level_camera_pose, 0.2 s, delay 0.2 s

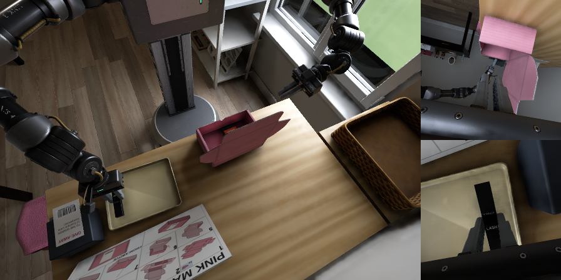R -293 677 107, 9 97 -23, -94 0 -35, 23. L 296 555 467, -84 38 -39, 42 1 -91, 10. Base. Camera 720, 4 90 44, 100 -4 0
R427669277509597477406500465023 L574639367416538461542501409010 B500500500

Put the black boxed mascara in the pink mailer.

R444661289509597477407500462021
